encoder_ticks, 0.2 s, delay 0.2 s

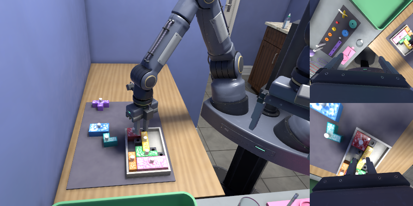R joints -10 35 -29 105 -6 38 86, 443 -296 92, 0 0 -100, -100 9 0, 28. L joints -25 19 0 89 -18 81 29, 430 117 334, 0 0 -100, 0 -100 0, 110. Torso joints 538. Base. Camera 871 143 627, -62 -55 -56, -70 71 7
1936,2445,1723,3248,1980,2484,3028,28,1763,2262,2047,3062,1840,2973,2381,110,538,0,0,2048

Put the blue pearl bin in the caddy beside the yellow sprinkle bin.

2097,2491,1751,3057,2012,2583,2881,28,1763,2262,2047,3062,1840,2973,2381,110,538,0,0,2048
